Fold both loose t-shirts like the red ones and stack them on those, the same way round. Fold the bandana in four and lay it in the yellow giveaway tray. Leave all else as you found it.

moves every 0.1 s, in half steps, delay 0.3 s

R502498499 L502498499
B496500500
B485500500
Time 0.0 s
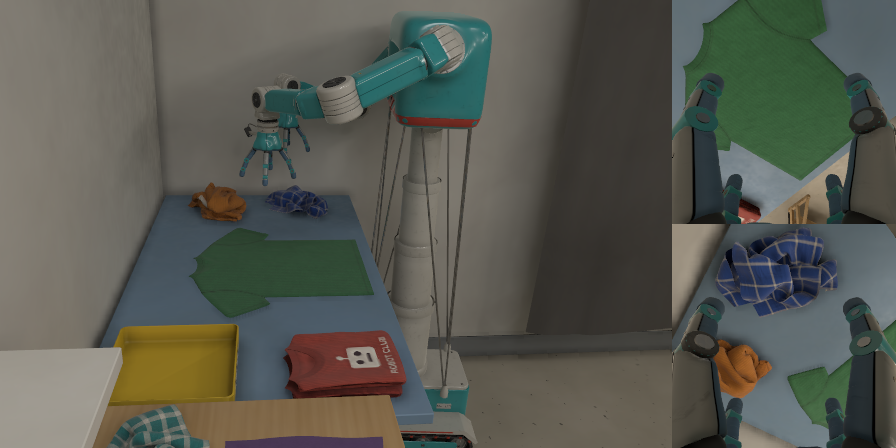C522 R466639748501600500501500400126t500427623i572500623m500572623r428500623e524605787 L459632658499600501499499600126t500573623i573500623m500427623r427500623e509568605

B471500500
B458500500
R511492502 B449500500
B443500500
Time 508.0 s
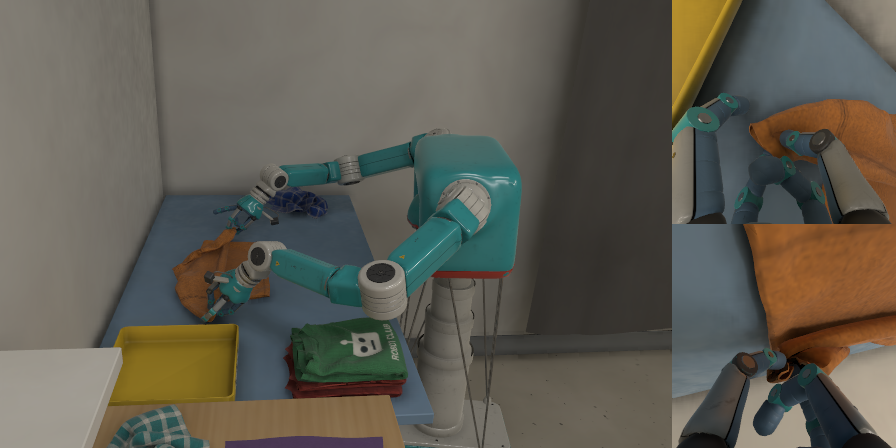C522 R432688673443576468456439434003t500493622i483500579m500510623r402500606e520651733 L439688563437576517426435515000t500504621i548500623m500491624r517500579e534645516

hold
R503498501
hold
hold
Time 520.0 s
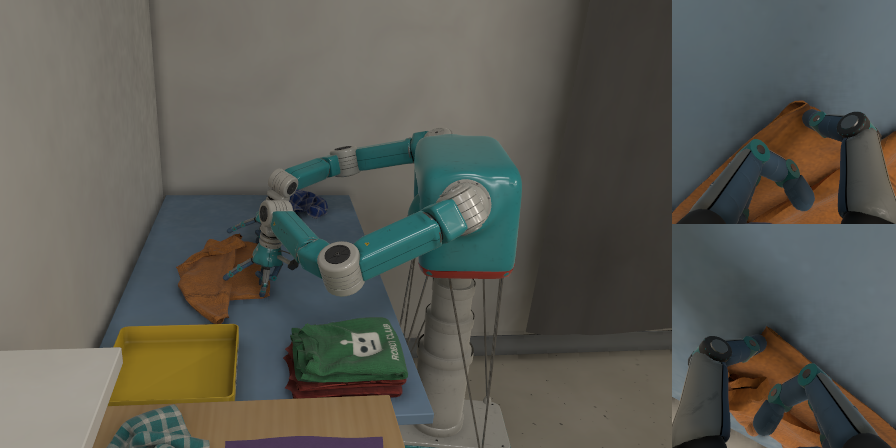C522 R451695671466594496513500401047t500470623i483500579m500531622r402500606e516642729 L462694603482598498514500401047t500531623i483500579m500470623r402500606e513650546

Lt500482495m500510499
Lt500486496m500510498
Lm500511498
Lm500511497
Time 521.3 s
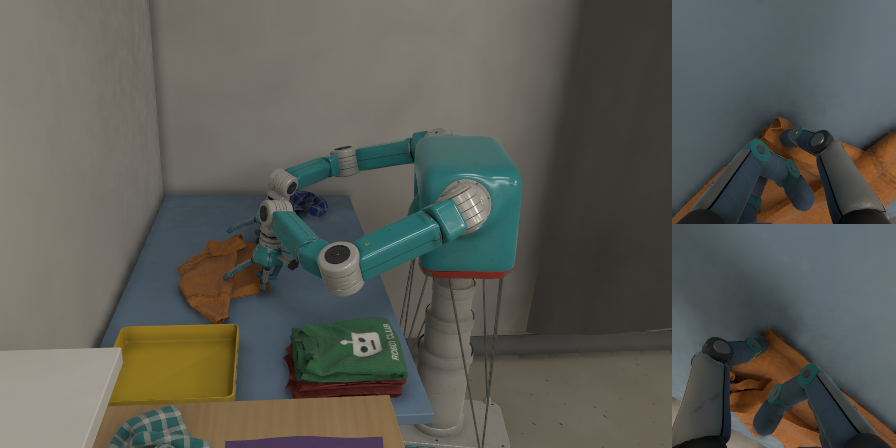C522 R451695671466594496513500401039t500476624i483500579m500529624r402500606e516642729 L462694603482598498514501401002t500504621i483500579m500489623r402500606e513650546

Rt500516496m500491500
Rt500512496m500490499
Rt500506497m500489498
Rt500501499m500489498
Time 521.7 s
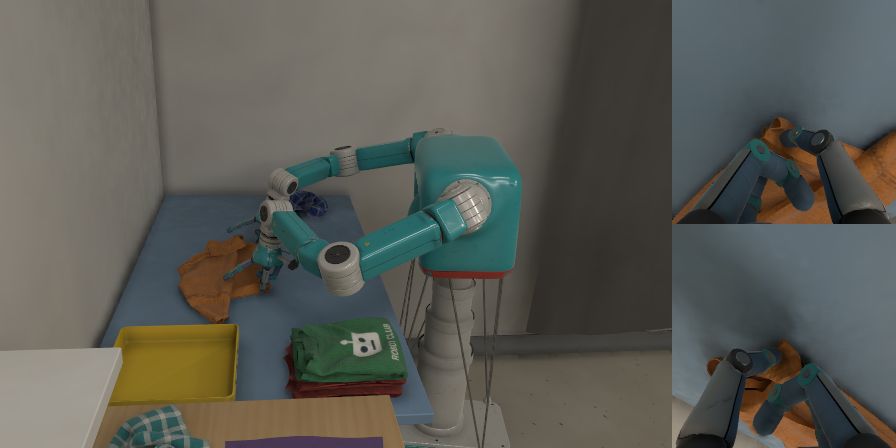C522 R451695671466594495513500401019t500493623i483500579m500525625r402500606e516642729 L462694603482598498514501401002t500504621i483500579m500489623r402500606e513650546

Rt500500499m500489497
Rt500501498m500489497
Rt500502498m500488497
R500504506502500499500m500489496
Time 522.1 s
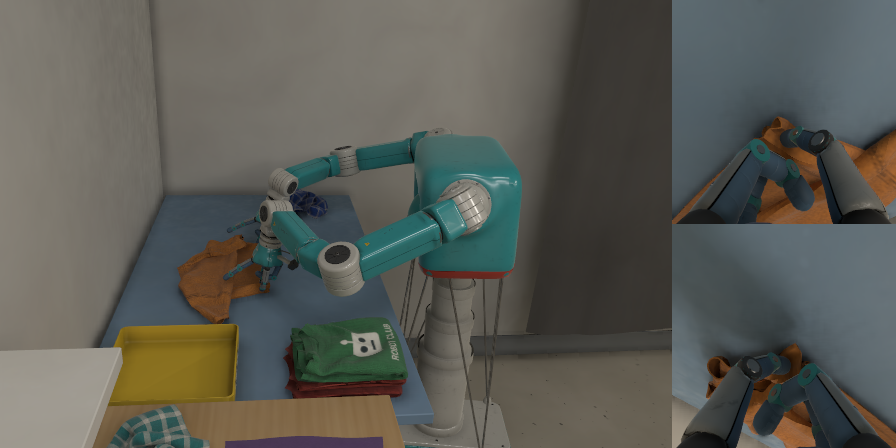C522 R451695671466594495513500401007t500499620i483500579m500519625r402500606e516642728 L462694603482598498514501401002t500504621i483500579m500489623r402500606e513650546

Rt500501499m500488496
Rm500488495
hold
Rm500488495
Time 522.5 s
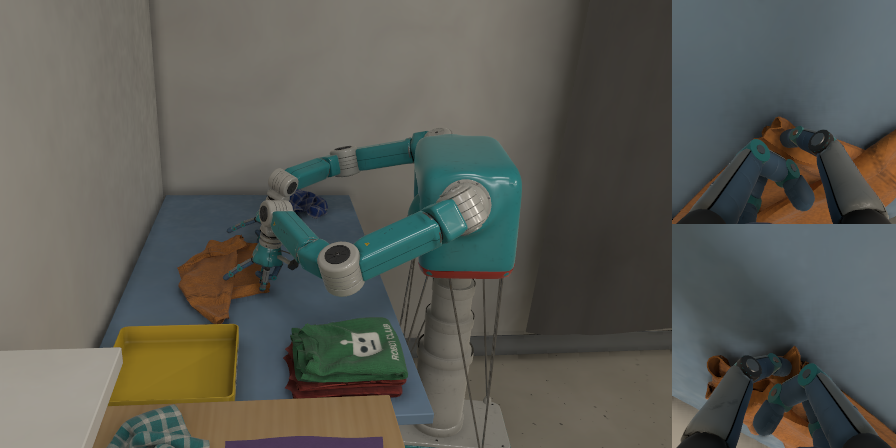C522 R451695671466594495514500401001t500499619i483500579m500514624r402500606e516642729 L462694603482598498514501401002t500504621i483500579m500489623r402500606e513650546

hold
Rm500488495
hold
R502492506 L503490497
R504478505 L503476497
R505464502502500499500t500502499 L504464499
R509454501 L507456497t500496497
R511452500501500497500 L509452496
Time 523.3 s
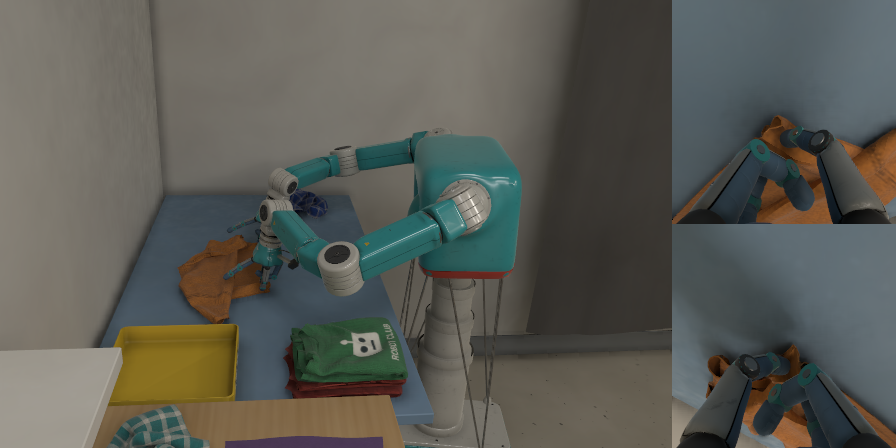C522 R451694671466594495514500401001t500498619i483500579m500512624r402500606e516641729 L462692603483598498514500401002t500504621i483500579m500489623r402500606e513649546

R513452499 L512452498
R516448498 L516448498
R522442500501502497500 L520442496e494454485
R530436499500500496500 L526438496501500497500e495442481
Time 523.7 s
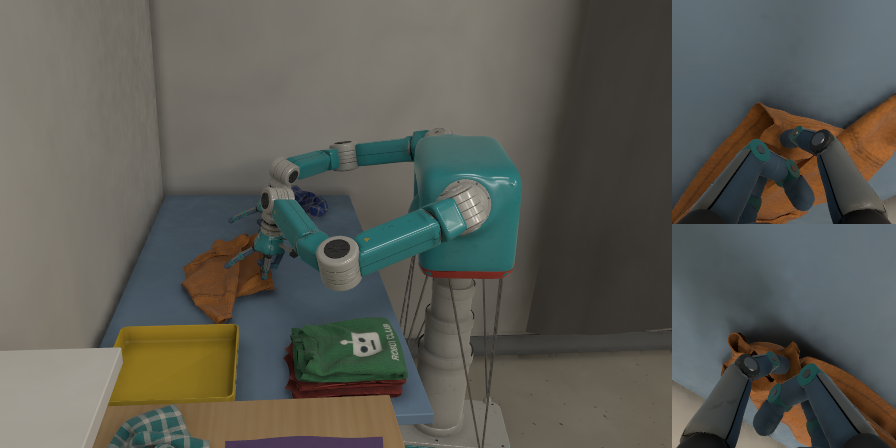C522 R453684671467594496514501401001t500498620i483500579m500512624r402500606e515637730 L463683603483598498514500401002t500504621i483500579m500489623r402500606e512645545

R537434496500500496500 L535434495500500496500e496438480
R542440497500500496500 L543440496500500494500e500438478
R547448495500500496500 L547450495502500493500e506448476
R555464493502500493500 L555466493502500493500e510456475
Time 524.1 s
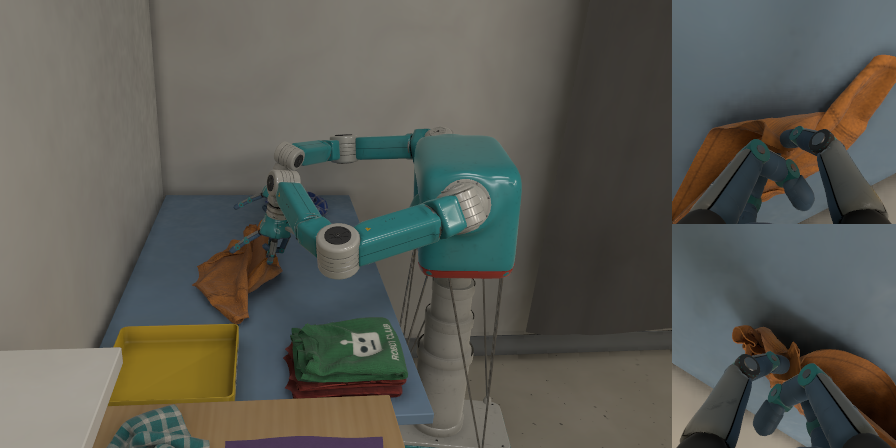C522 R459671671470595496513501401001t500497620i483500579m500511624r402500606e515631732 L469670602484599498514500401002t500504621i483500579m500489623r402500606e511634541

R562480493501500491500 L563482491501500491500e513466473
R570490492501500491500 L569490490501500491500e515482473
R578492491501500491500 L578492491503500490500e517494472
R581496492503500490500e502488512 L581496492502500489500
